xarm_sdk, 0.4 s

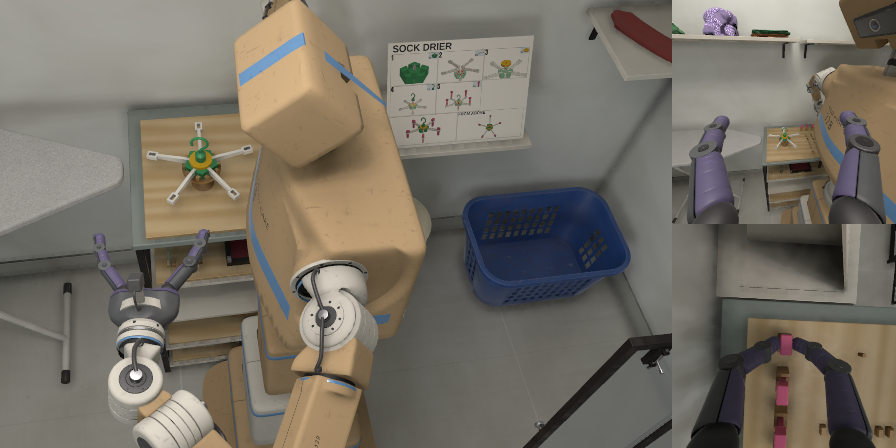R -240 -659 80, -41 -1 -91, -1 100 0, 11, tips 0 -11 147, 0 16 147. L 275 126 672, -12 -99 -7, -99 12 6, 126, tips 0 75 146, 0 -74 147. Base. Camera 203 727 1567, -18 -54 -82, -98 19 9
right.set_servo_cartesian([-239.5, -659.1, 80.5, -179.8, -24.1, -179.6])
right.set_gripper_position(71)
right.move_thumb(0.0, -11.5, 146.9)
right.move_index(0.0, 15.7, 147.2)
left.set_servo_cartesian([275.0, 126.0, 671.6, 140.1, -84.8, -56.9])
left.set_gripper_position(850)
left.move_thumb(0.0, 74.6, 146.0)
left.move_index(0.0, -74.1, 146.5)
base.move(0.0, 0.0, 0.0)

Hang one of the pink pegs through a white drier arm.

right.set_servo_cartesian([-239.6, -659.2, 88.7, -179.9, -24.1, -179.6])
right.set_gripper_position(0)
right.move_thumb(0.0, 1.6, 139.9)
right.move_index(0.0, -4.3, 138.2)
left.set_servo_cartesian([275.1, 125.9, 671.6, 140.4, -84.8, -57.1])
